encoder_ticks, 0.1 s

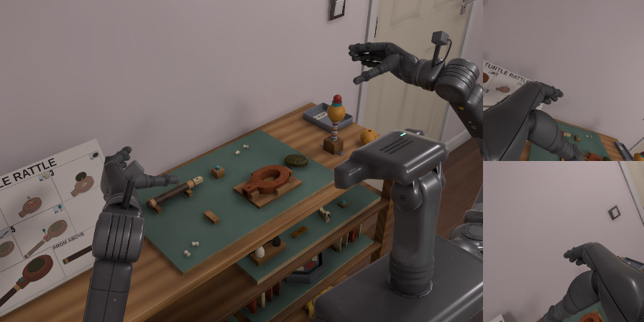R joints 83 70 -19 119 -111 70 -78, 463 -292 467, 65 72 -25, 76 -61 21, 96, tips 15 -12 123, 21 106 124, 4 106 125, -13 107 122, -28 104 102. L joints 66 54 -3 121 71 -74 89, 472 239 401, 43 -85 -30, -90 -39 -19, 96, tips 15 12 123, 21 -106 124, 4 -106 125, -13 -107 122, -28 -104 102. Torso joints 210. Base. Camera -275 512 950, 69 -45 -57, -56 -83 -3
2996,2841,1836,3401,781,2848,1161,96,15,-12,123,21,106,124,4,106,125,-13,107,122,-28,104,102,2795,2664,2013,3425,2860,1206,3056,96,15,12,123,21,-106,124,4,-106,125,-13,-107,122,-28,-104,102,210,0,0,2048

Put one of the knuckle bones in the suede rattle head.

2998,2841,1837,3402,783,2850,1161,96,15,-12,123,21,106,124,4,106,125,-13,107,122,-28,104,102,2796,2664,2014,3426,2862,1205,3056,96,15,12,123,21,-106,124,4,-106,125,-13,-107,122,-28,-104,102,210,46,-18,2067
